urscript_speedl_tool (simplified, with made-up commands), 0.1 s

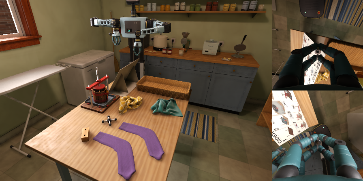R -214 328 1724, 1 100 1, -72 0 69, 0, tips 18 -5 130, 19 7 130, -19 6 131, -19 -7 130. L 15 426 1668, -1 100 0, 98 1 -21, 0, tips 18 7 130, 19 -5 131, -19 -7 130, -19 6 130. Base. Camera 725, 0 47 88, 100 0 0

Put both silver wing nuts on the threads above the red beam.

right: speedl(in_tool([-0.015, 0.023, -0.003, 0.02, 0.02, 0.00]), a=5)
right: rq_move(255)
right: set_thumb([0.000, 0.000, 0.000])
right: set_index([0.000, 0.000, 0.000])
right: set_middle([0.000, 0.000, 0.000])
right: set_ring([0.000, 0.000, 0.000])
left: speedl(in_tool([0.022, -0.011, -0.006, -0.01, -0.02, 0.00]), a=5)
left: rq_move(255)
left: set_thumb([0.000, 0.000, 0.000])
left: set_index([0.000, 0.000, 0.000])
left: set_middle([0.000, 0.000, 0.000])
left: set_ring([0.000, 0.000, 0.000])
set_base([-0.004, -0.189, 0.49])
